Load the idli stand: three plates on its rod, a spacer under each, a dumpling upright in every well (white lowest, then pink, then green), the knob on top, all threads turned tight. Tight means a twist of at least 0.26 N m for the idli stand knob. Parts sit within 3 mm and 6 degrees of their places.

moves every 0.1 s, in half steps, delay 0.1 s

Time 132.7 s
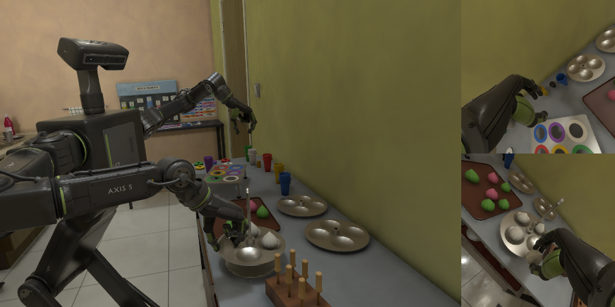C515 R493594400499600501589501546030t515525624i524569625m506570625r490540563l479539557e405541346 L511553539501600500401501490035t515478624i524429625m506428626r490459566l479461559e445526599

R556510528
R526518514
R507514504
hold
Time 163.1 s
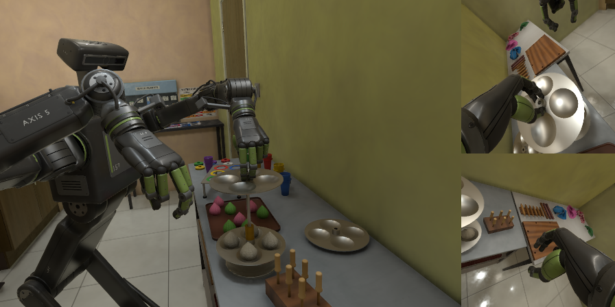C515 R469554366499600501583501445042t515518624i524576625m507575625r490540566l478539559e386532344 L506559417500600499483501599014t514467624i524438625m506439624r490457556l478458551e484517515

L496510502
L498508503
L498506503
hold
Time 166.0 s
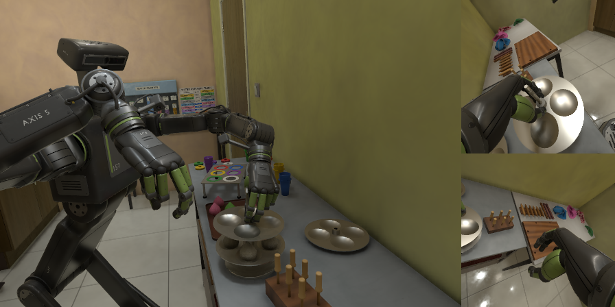C515 R469554366499600501583501445042t515518624i524576625m507575625r490540566l478539559e385532344 L506586417475597495483501599016t515468625i524436626m506438625r490458558l479459553e488538514

Lt500503500i500497500m500496500
Lt500505500i500495500m500494500
Lt500509499i500492499m500493500r500502503l500501502
Lt500506499i500496499l500500503
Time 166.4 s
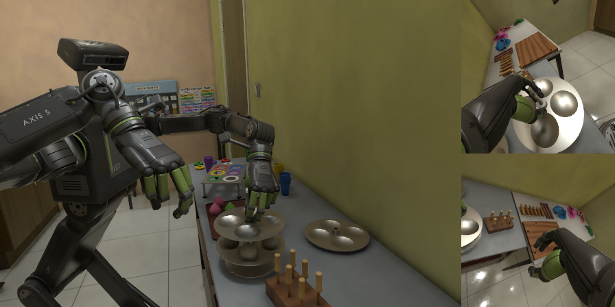C515 R469554366499600501583501445042t515518624i524576625m507575625r490540566l478539559e386532344 L507585417475597495483501599023t515472625i524433626m506435625r490458558l479459553e488538514

Lr500501502l500501505
Lr500500502
R499498509500498500500t500496500i500504500m500504500 L499492502t500499500i500501500r500500502l501501503
R501502522501494498500 L505480503r500500502l500500501
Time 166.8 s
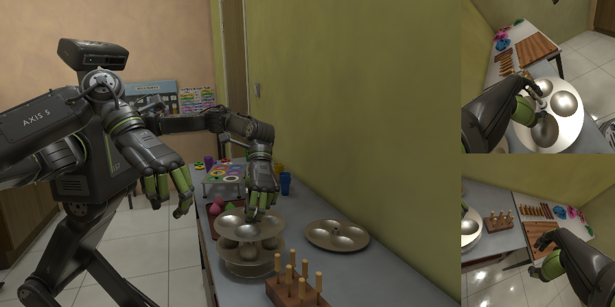C515 R469554366499600501583501445042t515518624i524576625m507575625r490540566l478539559e386532344 L507585417475597495483501599033t515477624i524429625m506430625r490459562l478460558e488538514

R502510542501490498500 L518466509r500500502l500501501
R505516564503482499500 L539456517500498500500r500500502
R506522584503476499500 L547456534501492498500r500500502
R508526597504474500500 L532464565502480497500r500500502
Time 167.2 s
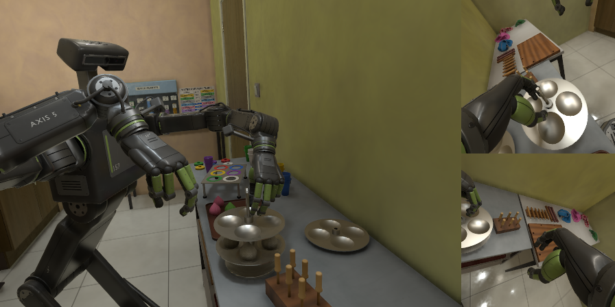C515 R469556374500600502587501452049t514515624i524579625m507579625r490540566l478539559e388532344 L511579419475597495482501598032t515477624i524430625m506430625r490460564l478461560e488536513

R509528602506472499500 L511470592503470495500e506458607
R508526604504470498500 L498474605503466495500e498448617
R505526600504470498500 L491478605503466495500e487452610
R507528599506472499500 L490480602503464495500e479456600
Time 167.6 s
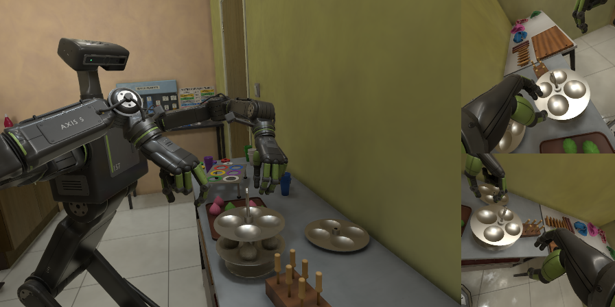C515 R472562395500600505596501471049t514515624i524579625m507579625r490540566l478539559e396530345 L516573436480598492464500593032t515477624i524430625m506430625r490460566l478461560e488527532

R509528598506472499500e560490517 L492478599503464495500e472458593
R509528598506472499500e565492520 L492478599505464496500
R508526600506472499500e571496526 L493478602504466498500
R508528600506472499500e573500530 L493480602505466496500
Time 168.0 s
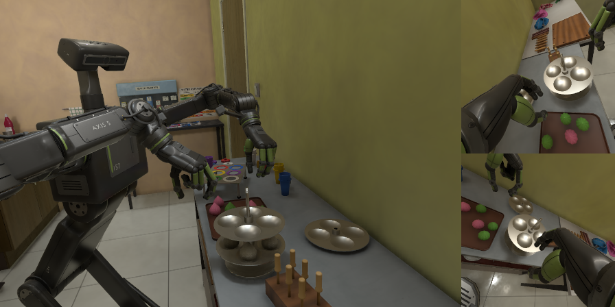C515 R473569416499600508600501492049t514515624i524579625m507579625r490540566l478539559e409528349 L514569457487599490440500580032t515477624i524430625m506430625r490460566l478461560e482518554

R510528601504472498500 L493480602505464496500
R508528600503470499500 L492478603505464496500
R508528600504472500500 L493478602505466496500
R509528598506472501500 L494478600507466497500
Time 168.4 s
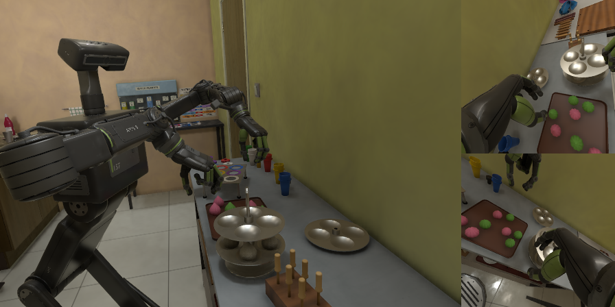C515 R475575438498599510599501514049t514515624i524579625m507579625r490540566l478539559e426529357 L513565479493599489421501561032t515477624i524430625m506430625r490460566l478461560e472515572

R509526598506472501500e569514555 L494478600507464500500e450502556
R508526597504472500500e566512560 L492478599507464500500e451504552
R508528597504472500500e562518563 L493478597507464500500e453510548
R509528595504472500500e557524567 L494478596508466498500e455514542
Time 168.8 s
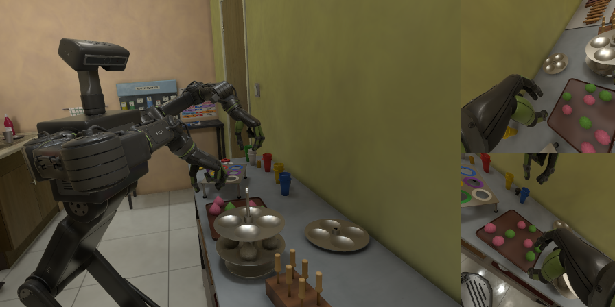C515 R477582459494599513594502534049t514515624i524579625m507579625r490540566l478539559e442532369 L512560501497600492408500538032t515477624i524430625m506430625r490460566l478461560e460516586

R510528596504470500500e552524568 L493480597508466498500
R508528597506470501500 L493478597507464500500
R508526597506472501500 L493478595507466500500
R509526595504472500500 L494478588507468500500
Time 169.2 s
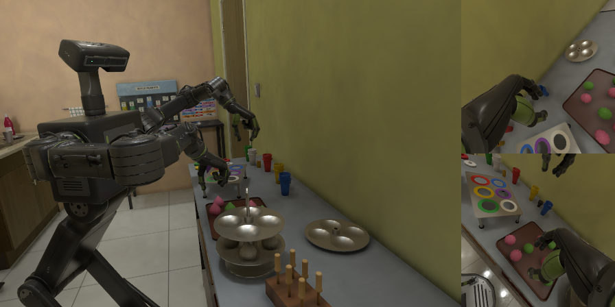C515 R479588481489598514584502554049t514515624i524579625m507579625r490540566l478539559e454537384 L512556523500600495401501512032t515477624i524430625m506430625r490460566l478461560e450521595

R509530591504474500500 L494482577507472500500
R507538580503478502500e524528567 L496486554506480499500
R505540560504482500500e515528555 L497490531504488500500
R501538532503490499500e507526530 L497494512503494499500
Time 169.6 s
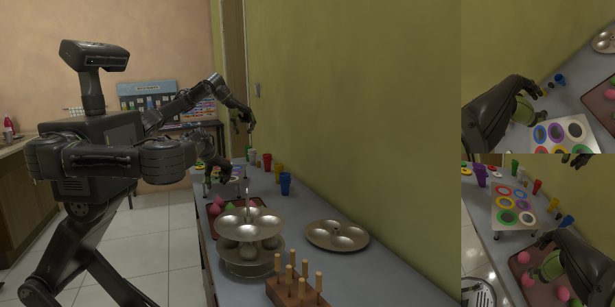C515 R481595501485598514572501569049t514515624i524579625m507579625r490540566l478539559e461543401 L511553540501600499400501492032t515477624i524430625m506430625r490460566l478461560e444526599

R500530507e501522513
R498514499e501508503
Re501502503
R497498498 L498496499
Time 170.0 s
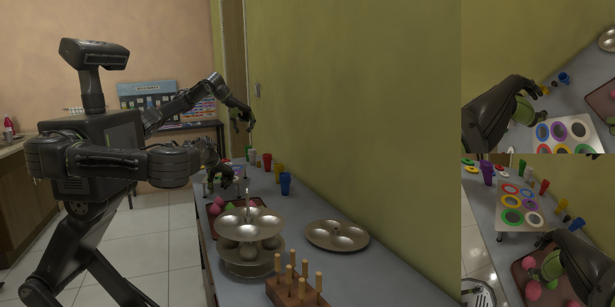C515 R482602505484598514569500573049t514515624i524579625m507579625r490540566l478539559e461547405 L511553542502600500401502489032t515477624i524430625m506430625r490460566l478461560e444526600

hold
hold
hold
L496498495
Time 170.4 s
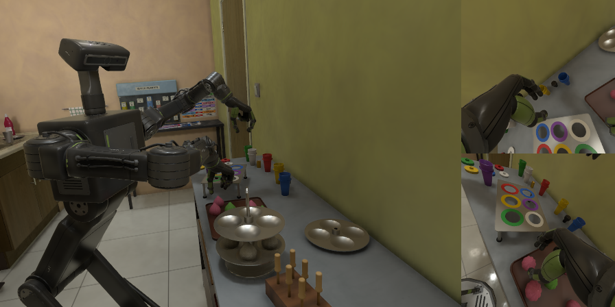C515 R482602505484598514569500572049t514515624i524579625m507579625r490540566l478539559e461547405 L511552542501600500401501489032t515477624i524430625m506430625r490460566l478461560e444526600

L495498492
hold
hold
hold
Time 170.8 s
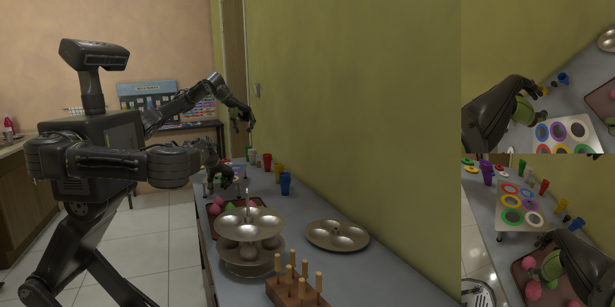C515 R482602505484598514569500572049t514515624i524579625m507579625r490540566l478539559e461547404 L511552541502600500401502489032t515477624i524430625m506430625r490460566l478461560e444526600

R497510498
R496524495
R496538495500498500500
R497544498
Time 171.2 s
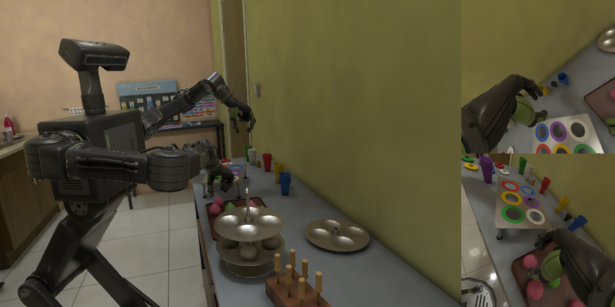C515 R482606505484598514569501573049t514515624i524579625m507579625r490540566l478539559e461549404 L511553541501600500401501489032t515477624i524430625m506430625r490460566l478461560e444526600

R497538498
R497526498
R498510499
hold
